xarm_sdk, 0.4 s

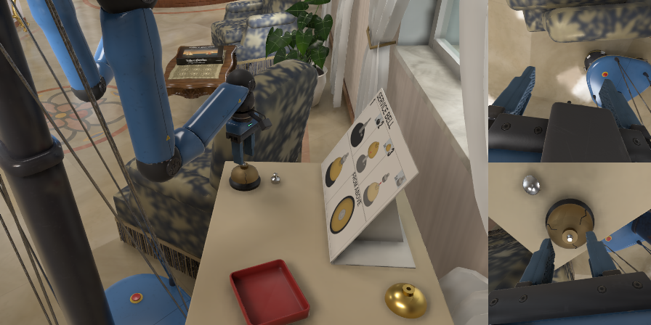R 390 -152 95, 0 0 -100, -97 -23 0, 46. L 384 485 134, 0 0 -100, 0 -100 0, 94. Base. Camera -293 -934 738, 55 63 -54, 74 -67 -4
right.set_servo_cartesian([389.8, -151.9, 94.9, -179.9, 0.0, -76.5])
right.set_gripper_position(416)
left.set_servo_cartesian([383.7, 484.9, 133.8, 180.0, 0.0, 0.0])
left.set_gripper_position(850)
base.move(0.0, 0.0, 0.0)

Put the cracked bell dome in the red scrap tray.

right.set_servo_cartesian([389.2, -151.6, 66.0, -179.9, 0.1, -76.5])
